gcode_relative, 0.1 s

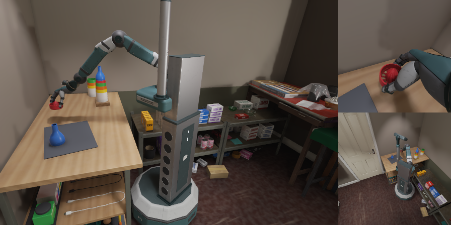R 541 516 922, -9 50 -86, 98 18 0, 70, tips 15 3 125, 21 87 126, 4 89 125. Base. Camera -735 936 1403, 57 -72 -40, -76 -64 6

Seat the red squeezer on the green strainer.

G91 G1 X18.1 Y-13.0 Z7.2 A0.0 B0.0 C-1.8 S54.7
